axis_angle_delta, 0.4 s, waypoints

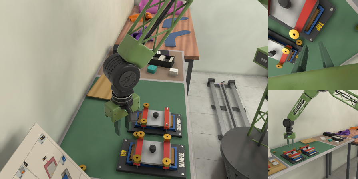R 971 111 886, -1 0 -100, 94 34 -1, 33. Base. Camera 1140 674 1470, -29 -77 -57, -94 34 0

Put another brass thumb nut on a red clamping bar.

position: 4.6 1.6 -0.7; rotation: 0.01 -0.02 1.00 34.2
base: 0.0 0.0 0.0
